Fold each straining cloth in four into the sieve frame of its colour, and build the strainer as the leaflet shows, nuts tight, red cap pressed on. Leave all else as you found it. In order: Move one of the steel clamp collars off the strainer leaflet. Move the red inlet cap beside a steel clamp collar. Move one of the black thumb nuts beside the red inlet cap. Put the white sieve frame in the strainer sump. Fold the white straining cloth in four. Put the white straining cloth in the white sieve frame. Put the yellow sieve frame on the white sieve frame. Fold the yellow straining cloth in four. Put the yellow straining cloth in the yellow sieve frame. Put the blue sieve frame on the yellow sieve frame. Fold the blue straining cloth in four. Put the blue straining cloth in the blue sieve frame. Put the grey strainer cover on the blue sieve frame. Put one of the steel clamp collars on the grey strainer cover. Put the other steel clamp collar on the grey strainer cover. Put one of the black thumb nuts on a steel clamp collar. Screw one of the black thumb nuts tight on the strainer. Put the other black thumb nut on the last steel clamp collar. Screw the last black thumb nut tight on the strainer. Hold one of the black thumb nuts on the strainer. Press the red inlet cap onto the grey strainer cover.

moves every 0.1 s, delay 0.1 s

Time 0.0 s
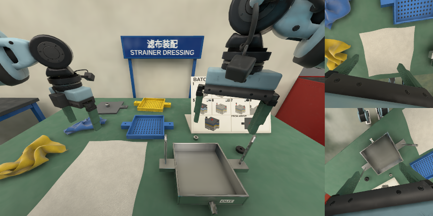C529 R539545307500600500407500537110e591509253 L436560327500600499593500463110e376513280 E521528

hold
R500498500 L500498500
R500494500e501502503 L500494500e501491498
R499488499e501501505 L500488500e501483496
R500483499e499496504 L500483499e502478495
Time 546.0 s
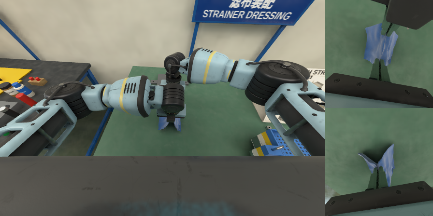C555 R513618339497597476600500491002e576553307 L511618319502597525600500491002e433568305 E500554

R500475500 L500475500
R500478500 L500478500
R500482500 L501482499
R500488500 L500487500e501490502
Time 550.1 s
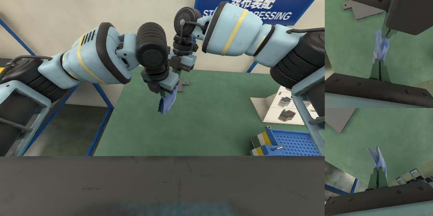C555 R515586343485597480581500442002e583537306 L503586327515597520581500442002e420551306 E500554

R500482504500515500500 L492483509500514501500
R499483504500514500500 L492483510500514501500
R499483503500514500500 L492483511501514500500
R498483503500514500500 L493483512501514500500
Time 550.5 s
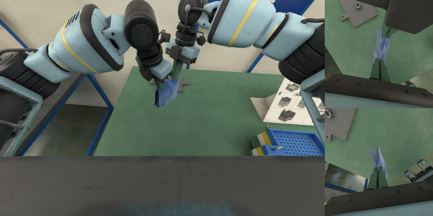C555 R514579344482597483568500427002e584534305 L500579331517597517569500428002e418548305 E500554

R497484503500514500500 L493484512500514500500e496490499
R497484504500514500500 L493484513500514500500e496490499
R497484504500514500500 L493484513500514500500
R497484504500514500500 L492484512500515500500
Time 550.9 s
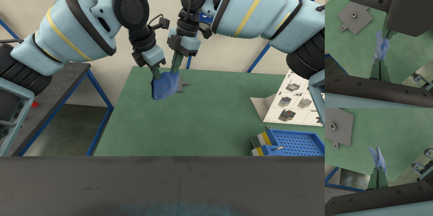C555 R513571346479597488549500413002e584529304 L496571337521597513550500413002e416543305 E500554

R497484504500514500500 L492484512500515500500
R498484503500514500500 L492484512501514500500
R498484503500514500500 L493484512501513500500
R498486503500512500500 L494486511500512500500
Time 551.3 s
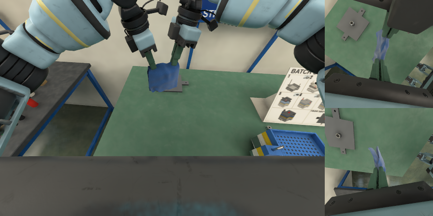C555 R512564347477597493529500404002e583524303 L493564342524597508530501405002e416540305 E500554

R498489503500510500500e499491497 L495489508500510501500
R499493502500507500500e499493498 L497493506500507501500
R499495501500504500500e499496499 L498495504500504500500
R500498501500502500500e500497499 L499498502500502500500
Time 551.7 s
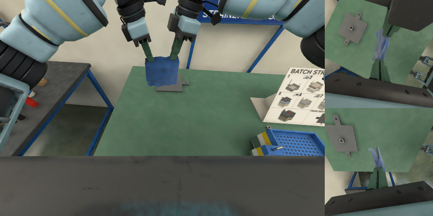C555 R511560348476597496518500402002e583521302 L491560345524597505519500402002e418538305 E500554

R500500500
hold
hold
hold
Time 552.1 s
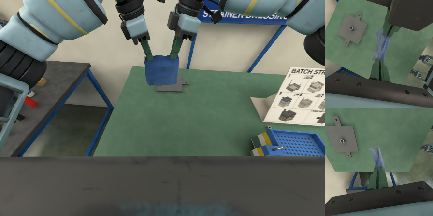C555 R511560348476597496518500402002e583520302 L491560345524597505518500402002e418538305 E500554

hold
B500499500
B499497499
B497493497
B496490496
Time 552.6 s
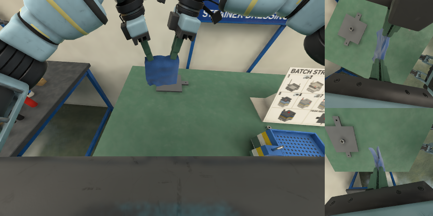C555 R512560348476597496518500402002e583521302 L491560345524597505518500402002e418538305 E500554

B495486495
B494483493
B493481492
B492478492
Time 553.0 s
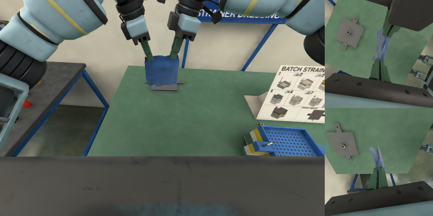C555 R512560348476597496518500402002e583521302 L491560345524597505518500402002e418538305 E500554

B491475491
B490473489
B489471488
B489469488
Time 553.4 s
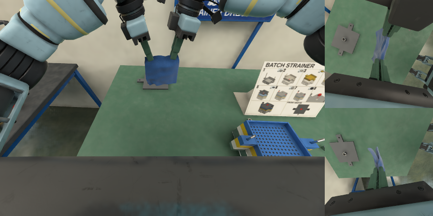C555 R512560348476597496518500402002e583521302 L491560345524597505518500402002e418538305 E500554

B488467488
B487465487
B486464486
B486463485
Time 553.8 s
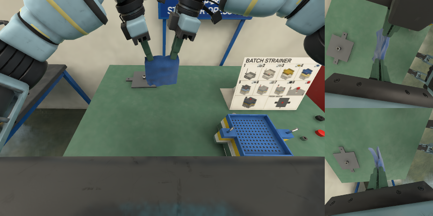C555 R512560348476597496518500402002e583521302 L491560345524597505518500402002e418538305 E500554

B486462485
B486461485
B486461485
B486461485
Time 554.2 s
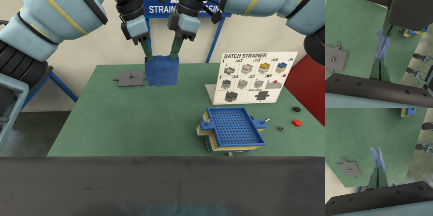C555 R512560348476597496518500402002e580521303 L491560345524597505518500402002e416538305 E500554

B485461485
B485462485
B486463485
B487464486
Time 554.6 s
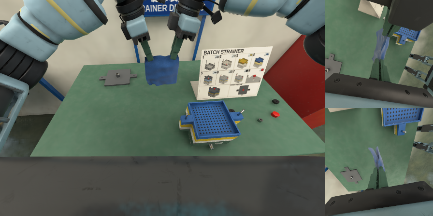C555 R511560348476597496518500402002e583521302 L491560345524597505518500402002e418538305 E500554

B487465486
B488467487
B489468488
B489470489
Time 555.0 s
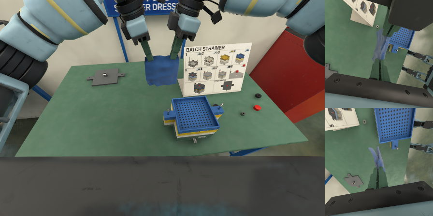C555 R511560348476597496518500402002e583521302 L491560345524597505518500402002e418538305 E500554

B490472489
B491475490
B492478491
B492481492
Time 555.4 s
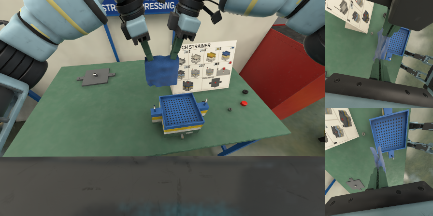C555 R511560348476597496518500402002e582521302 L491560345524597505518500402002e418538305 E500554

B494483494
B495486495
B496489496
B497493497
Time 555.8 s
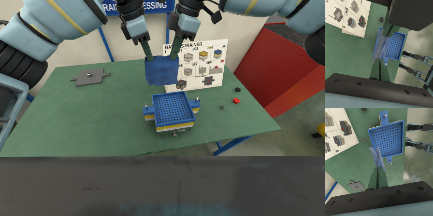C555 R511560348476597496518500402002e582521302 L491560345524597505518500402002e418538305 E500554

B499496498
hold
hold
hold
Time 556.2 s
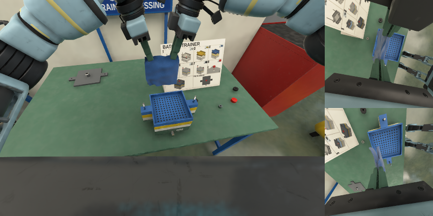C555 R511560348476597496518500402002e583521302 L491560345524597505518500402002e418538305 E500554

hold
hold
hold
hold
